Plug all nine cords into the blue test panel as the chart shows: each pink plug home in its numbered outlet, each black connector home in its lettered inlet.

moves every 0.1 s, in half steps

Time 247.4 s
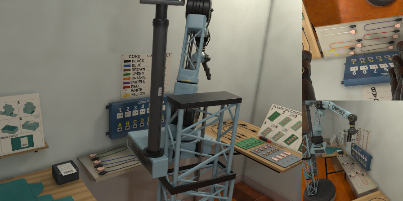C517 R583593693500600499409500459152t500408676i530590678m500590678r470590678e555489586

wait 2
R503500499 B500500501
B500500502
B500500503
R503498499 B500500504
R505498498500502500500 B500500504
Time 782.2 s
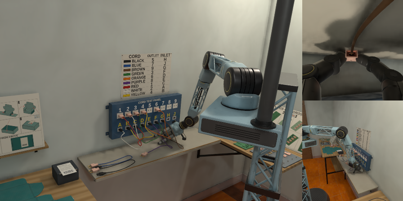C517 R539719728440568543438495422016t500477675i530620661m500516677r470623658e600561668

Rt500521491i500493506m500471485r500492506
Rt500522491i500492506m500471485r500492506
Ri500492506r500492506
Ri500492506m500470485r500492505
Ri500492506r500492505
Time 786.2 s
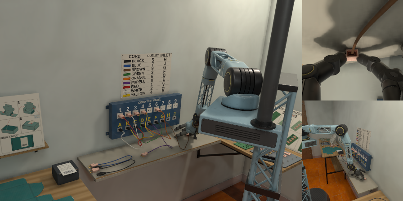C517 R584718741484573566401490487018t500477675i530597675m500518678r470595676e602554668

Rt500497500m500502499
Rt500492500i500506497m500509499r500510495
Rt500489500i500514492m500512500r500519490
Rt500492501i500526483m500510501r500523486
Rt500497501i500524482m500505501
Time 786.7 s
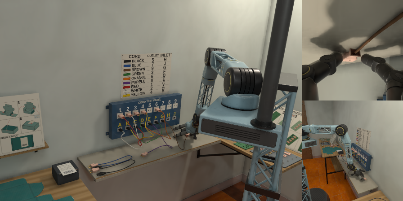C517 R583718741484573566401491487037t500468675i530610668m500528677r470612667e601554668

Ri500513490
Ri500505495r500505496
Ri500504496
Rt500499500i500503497r500505496
Ri500503497r500505496
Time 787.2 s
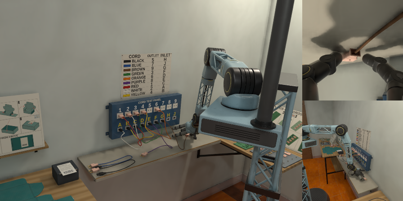C517 R584718741485573567401491487038t500468676i530621660m500529678r470620661e601554668

Rr500504496
hold
Ri500503497r500504496
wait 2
Ri500503497
R501496498
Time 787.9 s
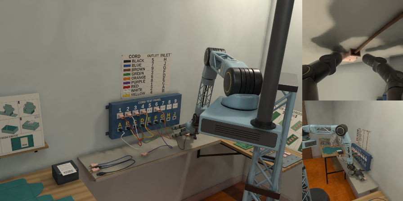C517 R584718741485573567401491487038t500468676i530619662m500529678r470622660e601554668

R503478495t500498500i500503497r500505496
R508458490t500497500i500503497m500502500
R519442474t500495500i500503497m500506500r500503497
R531438456500498500500t500492500i500503497m500509500
R537432445498492499500t500490500m500511500r500501499e547422485
